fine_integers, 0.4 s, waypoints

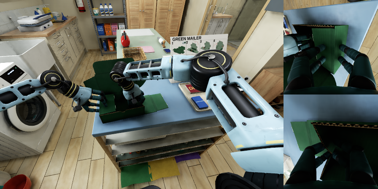R 516 -104 911, 1 -34 -94, -3 94 -34, 0, tips 18 -1 128, 19 13 129, -19 7 127, -19 -7 127. L 517 84 949, 3 -60 -80, 1 80 -60, 32, tips 18 27 131, 19 -21 130, -19 -21 130, -19 28 131. Base. Camera 132 -20 1354, 70 -18 -69, -25 -97 0
51630,-10391,91091,-515,30869,-5363,0,1815,-120,12762,1857,1319,12907,-1857,658,12709,-1857,-709,12710,51724,8368,94939,29,29521,-9833,3210,1830,2744,13052,1857,-2086,12992,-1857,-2120,13009,-1857,2779,13104,0,0,0

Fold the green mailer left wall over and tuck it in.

51682,-10361,90757,-512,30859,-5441,0,1905,2092,11110,1757,-1293,11599,-1857,-2040,10725,-1857,2396,10218,51902,7874,94323,392,28771,-5550,3534,1830,2742,13153,1857,-2367,13075,-1857,-2381,13099,-1857,2644,13111,-2,1,-1
